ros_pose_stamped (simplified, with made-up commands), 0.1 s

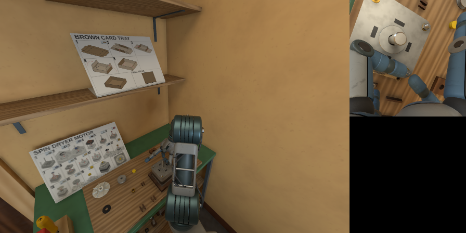R 547 -7 101, -1 40 -92, 100 3 0, 10, tips 0 -14 128, 109 0 150, 0 14 128, -103 0 153. Base. Camera 23 129 728, 80 -33 -50, -38 -93 0
pose: {position: {x: 0.5467, y: -0.0070, z: 0.1012}, orientation: {x: -0.681, y: -0.703, z: -0.144, w: 0.146}}
gripper: {position: 0.0098}
thumb: {thumb_x: 0.0000, thumb_y: -0.0144, thumb_z: 0.1277}
index: {index_x: 0.1089, index_y: 0.0000, index_z: 0.1504}
middle: {middle_x: 0.0000, middle_y: 0.0145, middle_z: 0.1276}
ring: {ring_x: -0.1026, ring_y: 0.0000, ring_z: 0.1531}
base: {forward: 0.0000, left: 0.0000, turn_left: 0.000}

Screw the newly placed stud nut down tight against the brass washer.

pose: {position: {x: 0.5425, y: -0.0068, z: 0.1021}, orientation: {x: -0.483, y: -0.851, z: -0.101, w: 0.181}}
gripper: {position: 0.0118}
thumb: {thumb_x: 0.0000, thumb_y: -0.0152, thumb_z: 0.1277}
index: {index_x: 0.1189, index_y: 0.0000, index_z: 0.1424}
middle: {middle_x: 0.0000, middle_y: 0.0157, middle_z: 0.1276}
ring: {ring_x: -0.1186, ring_y: 0.0000, ring_z: 0.1421}
